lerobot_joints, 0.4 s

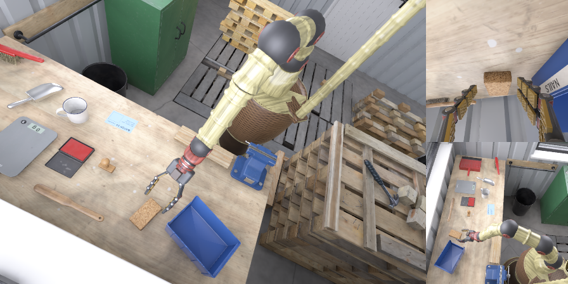R joints -26 37 35 88 -4 -27 2, 698 343 49, 64 35 -68, -48 87 0, 86. Torso joints 360. Camera 815 546 927, -41 -37 -83, -89 36 28
{"j1.pos": -26.4, "j2.pos": 37.5, "j3.pos": 34.8, "j4.pos": 87.8, "j5.pos": -4.3, "j6.pos": -27.4, "j7.pos": 2.1, "grip.pos": 65, "t1.pos": 360.4}

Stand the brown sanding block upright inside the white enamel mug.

{"j1.pos": -26.4, "j2.pos": 39.5, "j3.pos": 34.9, "j4.pos": 86.1, "j5.pos": -4.2, "j6.pos": -27.9, "j7.pos": 2.0, "grip.pos": 65, "t1.pos": 360.4}
